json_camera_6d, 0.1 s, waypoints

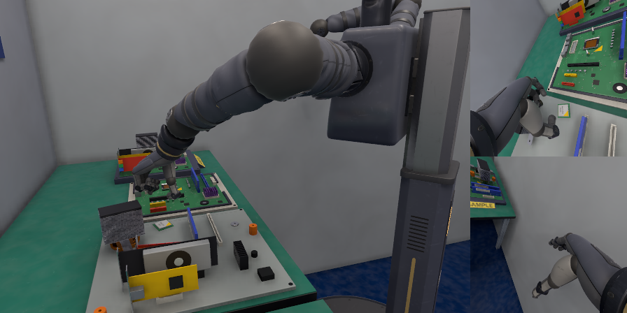R 243 -321 1382, 3 96 28, -80 -15 59, 96, tips 15 -12 123, 21 106 124, 4 106 125, -13 107 122, -28 104 102. L -180 99 784, 3 96 28, 87 11 -48, 29, tips 16 -16 107, 16 -78 108, 6 -44 74, -10 -40 66, -22 -39 59. Base. Camera 388, -3 -96 -29
{"right": {"position": [0.243, -0.321, 1.382], "rotation": [-0.602, 0.247, -0.759, -0.797, -0.146, 0.586], "gripper": 0.096, "thumb": [0.015, -0.012, 0.123], "index": [0.021, 0.106, 0.124], "middle": [0.004, 0.106, 0.125], "ring": [-0.013, 0.107, 0.122], "little": [-0.028, 0.104, 0.102]}, "left": {"position": [-0.180, 0.099, 0.784], "rotation": [0.493, -0.262, 0.830, 0.870, 0.111, -0.481], "gripper": 0.029, "thumb": [0.016, -0.016, 0.107], "index": [0.016, -0.078, 0.108], "middle": [0.006, -0.044, 0.074], "ring": [-0.010, -0.040, 0.066], "little": [-0.022, -0.039, 0.059]}, "base": [0.000, 0.000, 0.000]}

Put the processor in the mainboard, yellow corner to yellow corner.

{"right": {"position": [0.243, -0.322, 1.382], "rotation": [-0.602, 0.247, -0.759, -0.797, -0.146, 0.586], "gripper": 0.096, "thumb": [0.015, -0.012, 0.123], "index": [0.021, 0.106, 0.124], "middle": [0.004, 0.106, 0.125], "ring": [-0.013, 0.107, 0.122], "little": [-0.028, 0.104, 0.102]}, "left": {"position": [-0.179, 0.102, 0.785], "rotation": [0.339, -0.282, 0.897, 0.940, 0.061, -0.336], "gripper": 0.030, "thumb": [0.016, -0.016, 0.107], "index": [0.016, -0.077, 0.108], "middle": [0.006, -0.043, 0.073], "ring": [-0.010, -0.040, 0.065], "little": [-0.021, -0.039, 0.059]}, "base": [0.000, 0.000, 0.000]}
